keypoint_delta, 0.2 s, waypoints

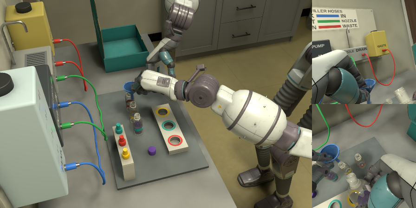R 13 773 957, 19 73 -66, -82 49 30, 46, tips 22 24 153, 30 91 154, 6 91 155. L -75 731 873, -54 72 43, 81 58 5, 0, tips 22 -50 153, 25 -67 155, 9 -55 79. Base. Camera 901, -1 67 74, 100 2 0

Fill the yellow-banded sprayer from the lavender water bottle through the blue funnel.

R500500500489507505513493496t503538489i499474493m501486496 L500502499t501489497i502510497m500500500 B500500500
